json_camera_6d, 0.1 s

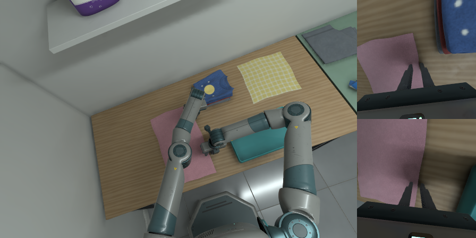R 179 200 1184, -3 44 90, 95 -25 16, 26. L 92 -9 1283, -2 43 90, 96 -25 15, 26. Base. Camera 1207, -20 -36 -91
{"right": {"position": [0.179, 0.200, 1.184], "rotation": [-0.297, -0.862, 0.412, 0.954, -0.253, 0.159], "gripper": 0.026}, "left": {"position": [0.092, -0.009, 1.283], "rotation": [-0.290, -0.867, 0.405, 0.957, -0.252, 0.146], "gripper": 0.026}, "base": [0.000, 0.000, 0.000]}

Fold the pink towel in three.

{"right": {"position": [0.178, 0.193, 1.170], "rotation": [-0.297, -0.862, 0.411, 0.954, -0.253, 0.159], "gripper": 0.026}, "left": {"position": [0.089, -0.012, 1.268], "rotation": [-0.290, -0.867, 0.406, 0.957, -0.252, 0.145], "gripper": 0.026}, "base": [0.000, 0.000, 0.000]}
